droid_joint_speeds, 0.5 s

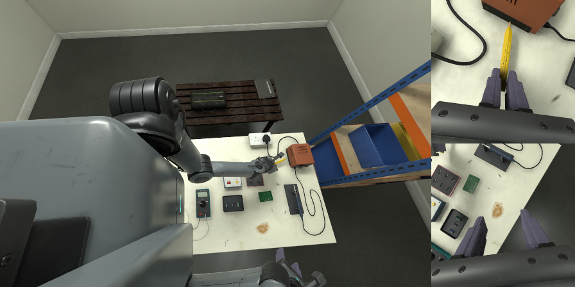R joints -6 -10 -11 119 70 -93 79, 416 -155 296, 36 30 -88, 64 -77 0, 56. L joints 7 -11 11 60 17 -28 172, 535 258 48, 55 18 -82, 31 -95 0, 14. Torso joints 663. Base. Camera 164 56 990, 3 36 -93, 100 -7 0

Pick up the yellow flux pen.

[0.00, 0.00, 0.00, 0.00, 0.00, 0.00, 0.00, 0.40, -0.26, 0.02, -0.12, 0.96, 0.05, -0.79, -0.29, 1.00, 0.000, 0.000, 0.000, 0.000]
